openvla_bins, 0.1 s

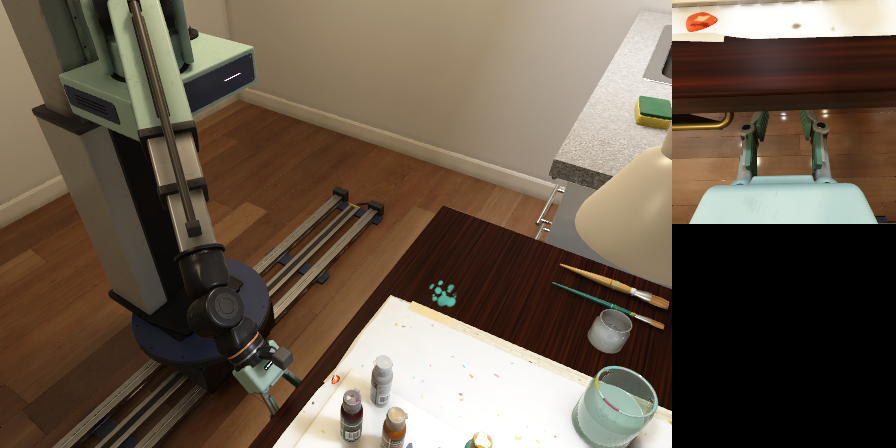R -57 322 804, 61 78 12, -55 53 -64, 42. Camera 799, 0 -76 -64

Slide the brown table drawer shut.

130 128 127 128 128 128 111
